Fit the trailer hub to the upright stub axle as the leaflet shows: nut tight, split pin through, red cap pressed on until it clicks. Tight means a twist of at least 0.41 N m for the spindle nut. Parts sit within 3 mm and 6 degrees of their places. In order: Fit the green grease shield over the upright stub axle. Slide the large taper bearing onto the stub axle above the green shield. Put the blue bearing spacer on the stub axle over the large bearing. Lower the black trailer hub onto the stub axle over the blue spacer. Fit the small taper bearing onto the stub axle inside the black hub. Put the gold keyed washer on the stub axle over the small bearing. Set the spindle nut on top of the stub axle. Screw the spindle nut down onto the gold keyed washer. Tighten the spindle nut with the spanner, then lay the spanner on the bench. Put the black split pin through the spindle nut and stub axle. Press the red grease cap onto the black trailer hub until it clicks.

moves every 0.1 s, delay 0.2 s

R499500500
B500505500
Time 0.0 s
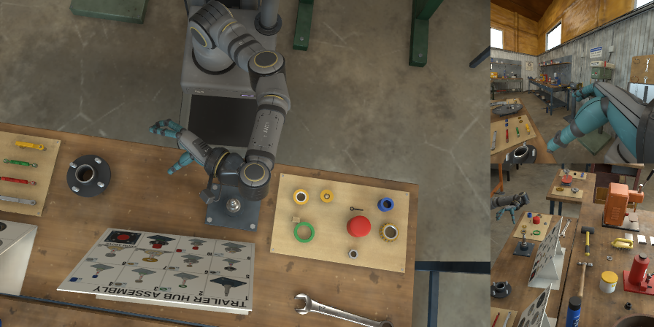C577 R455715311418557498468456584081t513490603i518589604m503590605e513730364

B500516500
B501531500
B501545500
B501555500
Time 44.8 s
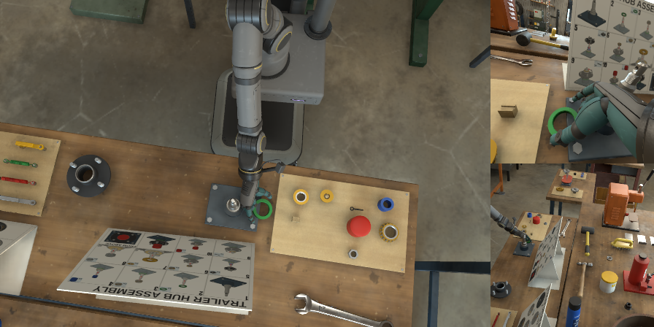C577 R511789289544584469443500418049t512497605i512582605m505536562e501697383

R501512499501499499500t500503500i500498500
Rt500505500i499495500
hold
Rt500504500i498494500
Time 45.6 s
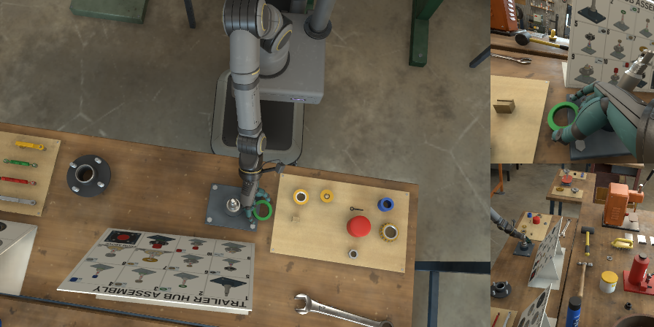C577 R511791289543584466442496419043t513503605i515580605m505536562e499699381

Ri498491501
Rt500503500
hold
Rt500502500i498492501
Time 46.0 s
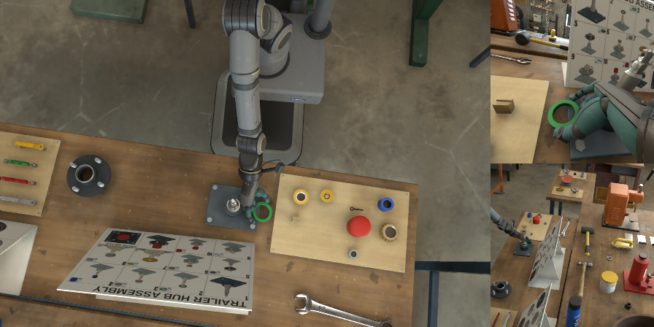C577 R511792289543584466442496419039t513507605i515580605m505536562e499699381

Rt500502500
Rt500497500i498493500
Rt500501500i498494500
Rt500508499i499488500m500500498
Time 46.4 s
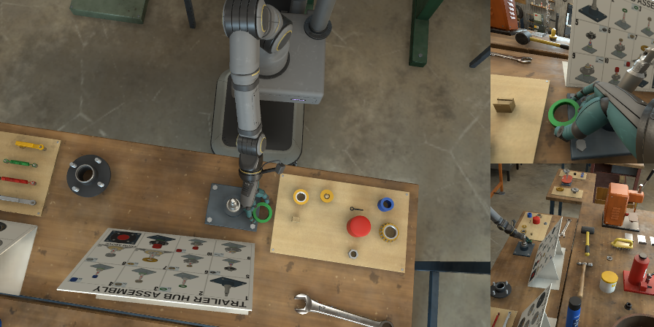C577 R511792289543584467442497418035t513508605i514576605m505536562e499699381

Rt501516499i500481500m500500497
Rt501515498i500480499
Rt501514499i500479499m500500497
Rt501513498
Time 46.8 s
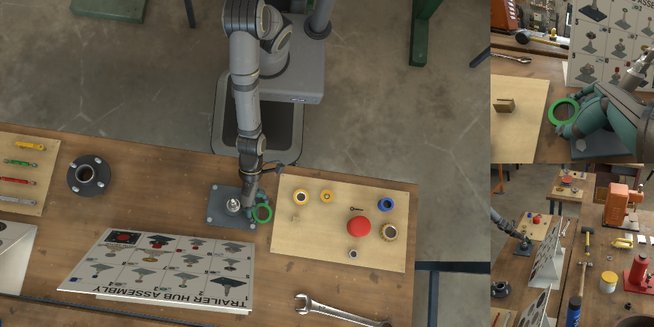C577 R511792289543584467442497418032t513512604i515576605m505537560e499699381

Ri499478498m500500497
hold
Rm500500497
hold
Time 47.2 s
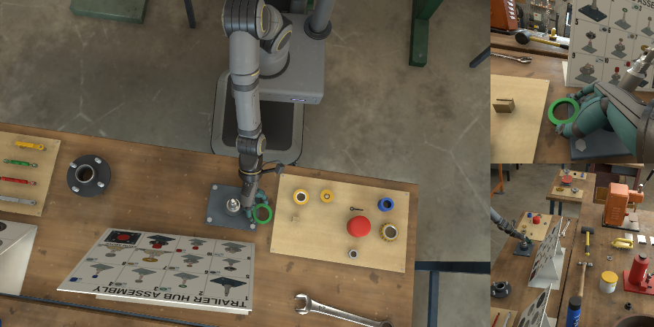C577 R511792289543584467442497418031t513513604i515576605m505537557e499699381

hold
R503501501m500501498
R503493501
R502479501503501499500
R500465501501504499500
R497456501500506500500t501517498
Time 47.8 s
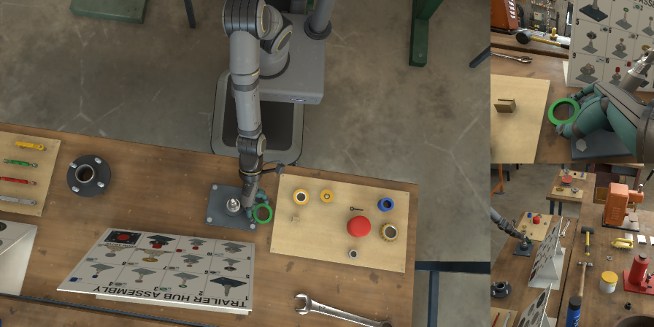C577 R511792289543584467443498418031t513513604i514576605m505537554e499698381

R495455501500507500500
R494456500500508500500
R491452501499509500500
R488446502499510500500
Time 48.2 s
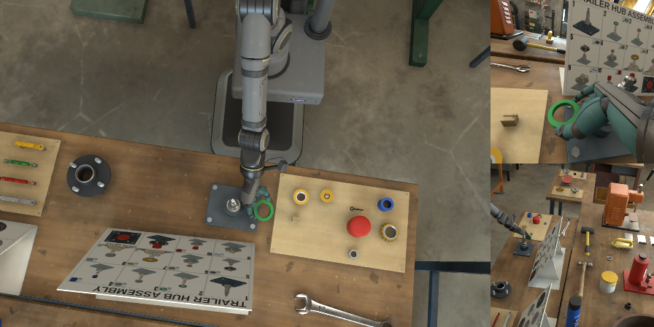C577 R511780289542584467438499421032t513510604i512573605m505538553e508694388

R478442503499512500500
R467442504499513500500
R460452504499513500500
R459468505499511501500
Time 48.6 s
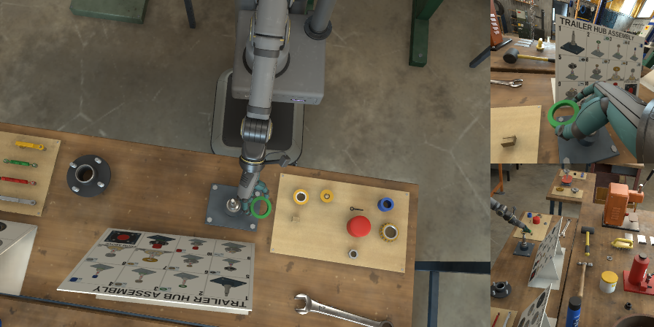C577 R508764289538584462431499428032t513510604i512573605m505538553e515691397

R464485504500509501500t500517498i503481499
R472500503500507501500
R482507501
R490509501500503500500
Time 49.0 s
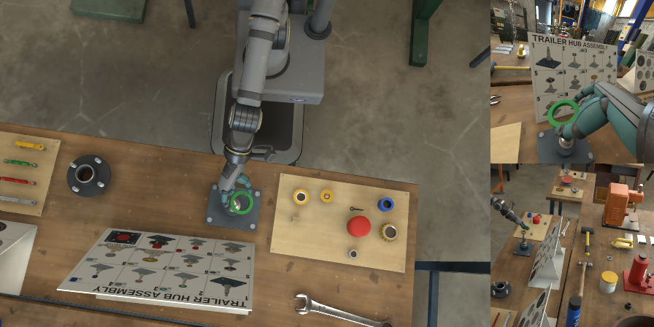C577 R495751291533584456422498437032t512510605i513572605m505538553e515690402

R495507500
hold
hold
hold
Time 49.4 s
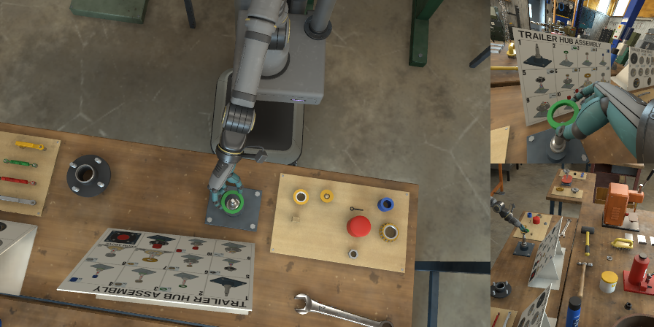C577 R490753291531584455419498441033t511510605i514572606m505538553e514690401

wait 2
R500501503
R501504506499500500500t503518497i500482498
R501508506
R501513504
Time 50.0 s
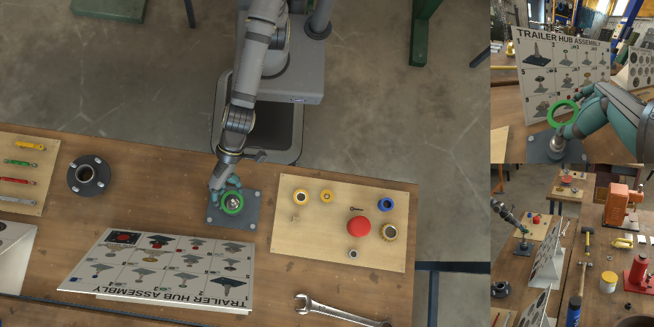C577 R490754291530584455419498441033t511510605i514572606m505538553e514690401

R500519501
R500525500
R500528499
R500529500
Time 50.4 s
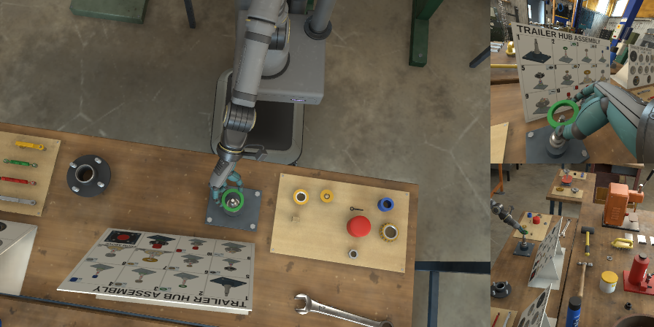C577 R491758293530583454419497441032t512510604i513572605m505538553e514690402

R499529499
R499530500
R500530500
R500529500
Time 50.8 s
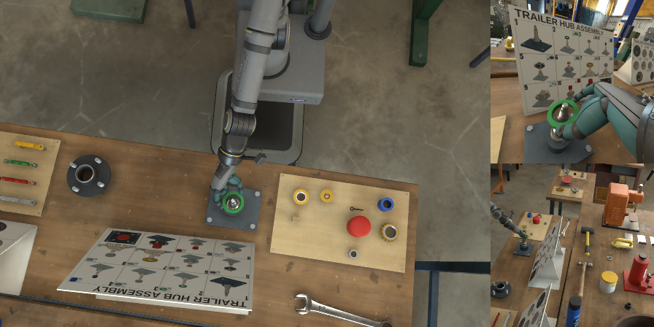C577 R491767293531583454419497441032t512510604i513572605m505538553e514691397

R500525500e515505480
R499520500t501517498e514505482
R499516500e511505486
R499512500e508504489
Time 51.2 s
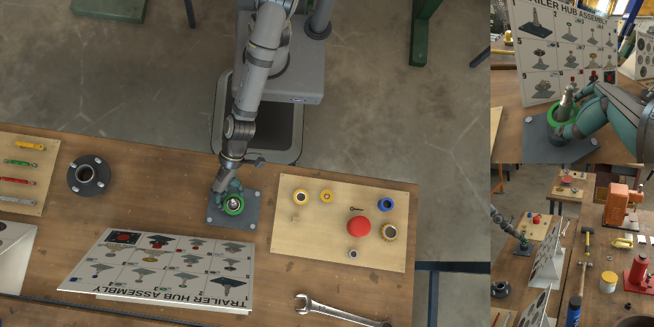C577 R491776293531584454419497441032t512510604i513572605m505538553e517692391

R499509500
R499506499t501514499i501487499
Rt500505500i500496500
Rt500499500i500501500
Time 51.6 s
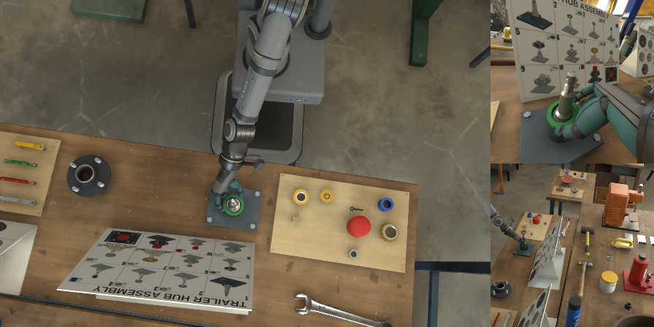C577 R491781293530583454419497441033t512509604i513572605m505538553e520694387

R499500500t500499500i500502500
Rt500499500i500502500
Rt500498500i500503500
Rt500493500i500506500m500500501
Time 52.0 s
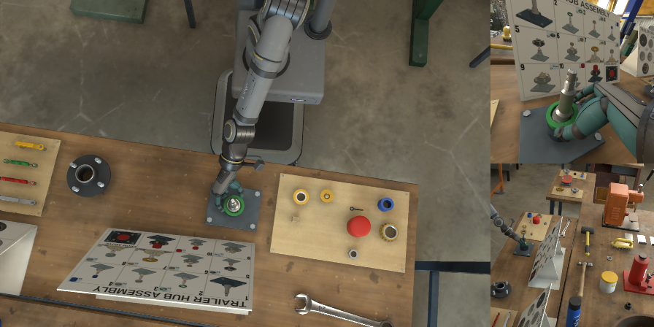C577 R491782293530583454419497441035t512508604i513573605m505538553e521694386

Rt501492500i500506500m500499505
Ri500503500m500500505
Rm500500505
Rm500500505
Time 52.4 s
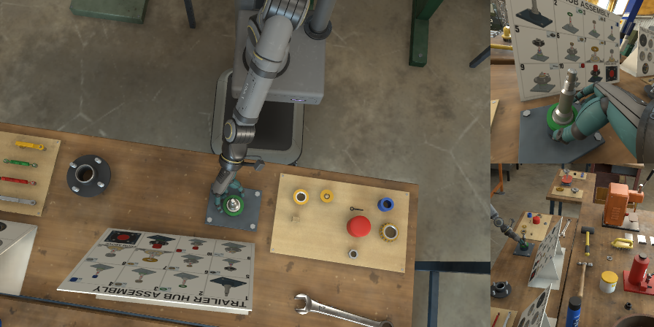C577 R491782293530583454419497441043t512502605i513579606m505537555e521694386

hold
hold
R500489499500499499500m500500501
R501479499500498499500
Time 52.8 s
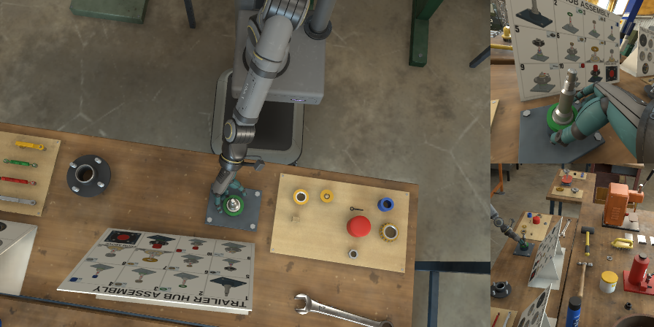C577 R491782293530583454419497441047t513499604i513579606m505537561e521694386

R502474499
R502476500500498500500
R503480500
R502480499e486497516
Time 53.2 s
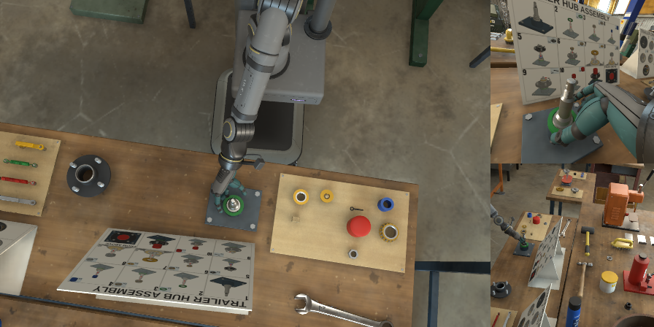C577 R491777293532583455420498440047t513499604i513579606m505537562e517693390

R502481499500499500500e487498515
R502480499500498500500e490498514
R503479499e495498513
R506477499500497500500
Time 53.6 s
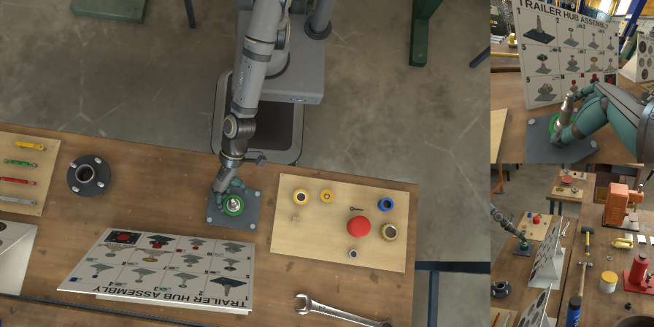C577 R492771293532583455421498439047t513499604i513579606m505537562e513691395

R514465497500497499500
R524453495500495499500
R536447493499494499500
R546449492499494499500
